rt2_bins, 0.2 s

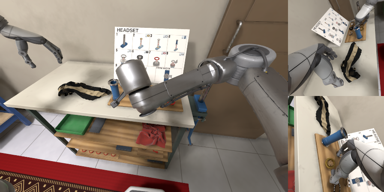R 514 88 48, 30 -26 -92, 76 65 6, 33, tips 14 16 125, 16 85 126, 7 47 80, -11 44 71. L 554 482 177, 0 0 -100, -64 77 0, 81, tips 11 -2 134, 25 -100 136, 7 -100 135, -11 -100 131. Base. Head 5 42. Camera 137 10 391, 74 6 -67, 9 -100 0

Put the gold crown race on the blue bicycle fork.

0 127 129 127 127 127 132 172 128 128 128 128 128 128 128 128 128 128 128 128 128 128 128 128 128 128 55 128 128 128 128 128 128 128 128 128 128 128 128 128 128 128 128 128
